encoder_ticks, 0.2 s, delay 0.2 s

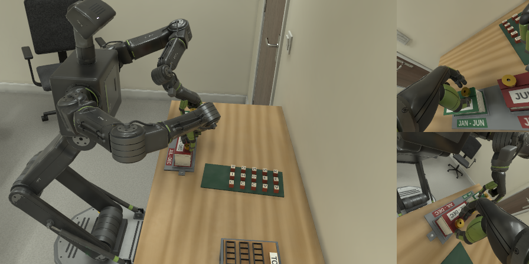R joints 103 48 -104 99 137 -70 -74, 403 -135 98, -3 6 -100, -42 91 7, 33, tips 15 23 124, 24 71 125, 6 71 125, -10 40 66, -22 39 60. L joints 110 22 -103 128 66 -95 122, 401 55 98, 5 1 -100, -96 -28 -5, 34, tips 15 -23 124, 23 -71 125, 6 -71 126, -10 -40 66, -22 -39 59. Torso joints 358. Base. Camera 469 -1238 880, -2 84 -55, 100 5 3
3218,2598,869,3180,3605,1249,1207,33,15,23,124,24,71,125,6,71,125,-10,40,66,-22,39,60,3295,2298,871,3503,2804,968,3433,34,15,-23,124,23,-71,125,6,-71,126,-10,-40,66,-22,-39,59,358,0,0,2048

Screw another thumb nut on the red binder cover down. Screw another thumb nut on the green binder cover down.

3175,2410,904,3006,3604,908,800,33,15,22,124,24,71,125,6,70,125,-10,40,66,-21,39,60,3378,2093,772,3264,3149,871,3847,33,15,-23,124,23,-71,125,6,-71,126,-10,-40,66,-21,-39,59,358,0,0,2048
